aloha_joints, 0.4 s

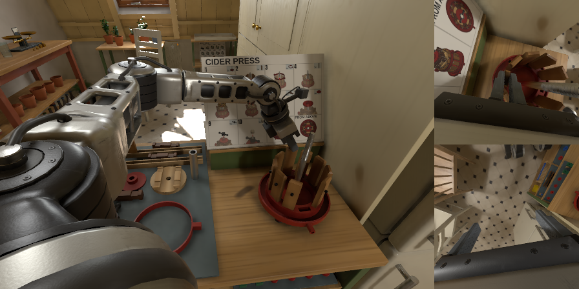R joints -16 133 37 102 -46 94 -146, 369 -283 429, 0 0 -100, 0 100 0, 110. L joints 85 61 -93 86 -88 50 -8, 574 314 171, 46 -27 -84, -52 -86 -1, 11. Torso joints 431. Base. Head 52 37. Camera 94 68 539, 50 63 -60, 78 -62 0
[1.478, 1.066, -1.629, 1.498, -1.539, 0.865, -0.138, 0.10, -0.276, 2.324, 0.651, 1.781, -0.811, 1.637, -2.549, 1.00, 0.431, 0.000, 0.000, 0.000, 0.900, 0.640]

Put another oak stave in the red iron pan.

[1.463, 1.063, -1.632, 1.492, -1.542, 0.848, -0.141, 0.00, -0.276, 2.324, 0.650, 1.782, -0.811, 1.637, -2.549, 1.00, 0.431, 0.000, 0.000, 0.000, 0.900, 0.640]
